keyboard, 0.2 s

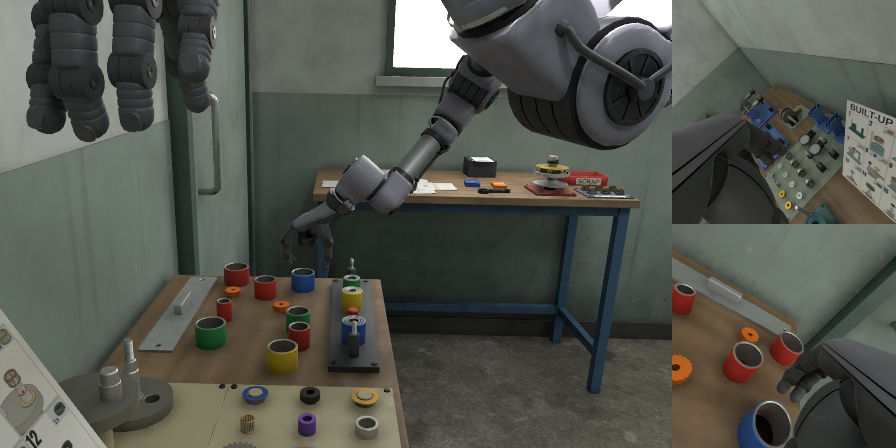R -53 417 1163, -3 100 1, -96 -3 29, 64, tips 15 7 124, 24 86 125, 5 86 125, -11 40 66, -27 38 59. L -97 19 296, 0 100 0, 22 0 98, 96, tips 15 12 123, 26 -105 124, 5 -106 125, -16 -106 122, -40 -102 103. Base. Camera 484, 1 27 96, 100 -2 0

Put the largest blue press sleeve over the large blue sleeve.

R> a8 f2 w4 q1
